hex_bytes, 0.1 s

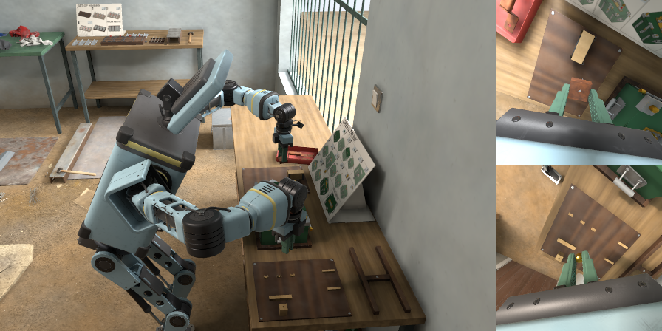R 123 917 1007, 0 100 0, 66 0 75, 13. L 150 951 1625, 0 100 1, 29 1 -96, 37. Base. Camera 1089, 0 52 85, 100 0 0

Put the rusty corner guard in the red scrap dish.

800800800800800800FF28AB71D85E7FE7FA6D1FFF800800800
